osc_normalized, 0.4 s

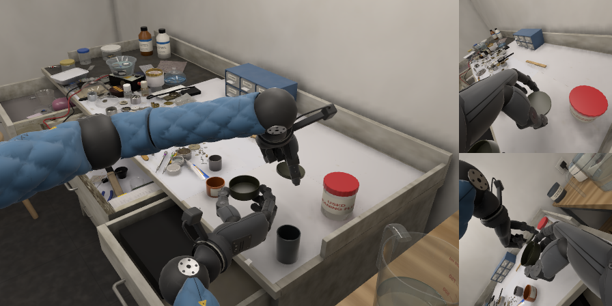R 581 245 116, 54 84 0, 84 -53 -13, 47, tips 16 15 124, 27 83 125, 6 73 123, -15 74 121. L 714 260 111, 25 -15 -96, -41 -91 4, 35, tips 17 -10 124, 27 -80 125, 6 -44 64, -13 -42 57. Camera 207 -216 567, 51 68 -52, 80 -60 -1

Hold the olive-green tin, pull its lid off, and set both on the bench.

[0.000, -0.001, 0.000, 0.000, 0.000, 0.000, 0.34, 0.000, 0.000, 0.000, 0.000, 0.000, 0.000, 0.000, 0.000, 0.000, 0.000, 0.000, 0.000, 0.229, 0.004, -0.403, 0.063, 0.096, -0.009, 0.58, 0.000, 0.000, 0.000, 0.000, 0.000, 0.000, 0.000, 0.000, 0.000, 0.000, 0.000, 0.000]
